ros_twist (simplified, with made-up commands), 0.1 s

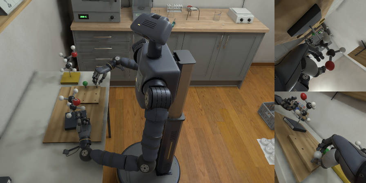R 366 -318 73, 48 34 -81, 66 47 58, 23, tips 15 27 125, 24 65 126, 7 65 126, -10 40 66, -21 39 59. L 458 69 165, 7 -56 83, -8 82 56, 21, tips 15 -29 124, 24 -64 126, 6 -65 125, -10 -41 66, -21 -40 59. Base. Camera 284 908 1038, -13 -75 -65, -99 14 4

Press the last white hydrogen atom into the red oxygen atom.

right_twist: {linear: {x: 0.000, y: 0.000, z: 0.000}, angular: {x: 0.00, y: 0.00, z: 0.00}}
right_gripper: {position: 0.008}
right_thumb: {thumb_x: -0.001, thumb_y: 0.037, thumb_z: -0.007}
right_index: {index_x: -0.008, index_y: -0.010, index_z: -0.016}
right_middle: {middle_x: 0.000, middle_y: -0.025, middle_z: -0.008}
right_ring: {ring_x: 0.001, ring_y: -0.002, ring_z: -0.024}
right_little: {little_x: 0.005, little_y: 0.003, little_z: -0.021}
left_twist: {linear: {x: 0.000, y: 0.000, z: 0.000}, angular: {x: 0.00, y: 0.00, z: 0.00}}
left_gripper: {position: 0.014}
left_thumb: {thumb_x: 0.006, thumb_y: -0.058, thumb_z: -0.010}
left_index: {index_x: -0.010, index_y: 0.029, index_z: -0.010}
left_middle: {middle_x: 0.000, middle_y: 0.033, middle_z: -0.010}
left_ring: {ring_x: 0.000, ring_y: 0.000, ring_z: -0.016}
left_little: {little_x: 0.000, little_y: 0.000, little_z: 0.000}
cmd_vel: {linear: {x: 0.000, y: 0.000}, angular: {z: 0.00}}
